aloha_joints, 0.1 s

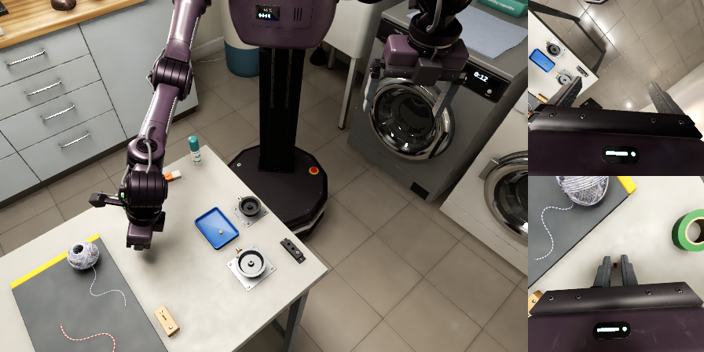R joints 53 8 -15 47 -14 -96 -83, 690 -275 29, 5 -31 -95, -98 -18 0, 16. L joints 146 18 -144 73 -84 57 122, 545 241 353, 0 0 -100, 0 100 0, 110. Torso joints 732. Camera 1044 45 763, -61 -6 -79, -10 100 0
[2.546, 0.311, -2.507, 1.271, -1.464, 0.999, 2.127, 1.00, 0.919, 0.131, -0.267, 0.817, -0.240, -1.675, -1.440, 0.14, 0.732]

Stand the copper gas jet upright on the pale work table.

[2.548, 0.308, -2.509, 1.268, -1.466, 1.003, 2.124, 1.00, 0.936, 0.087, 0.011, 0.772, -0.148, -1.684, -1.674, 0.14, 0.731]
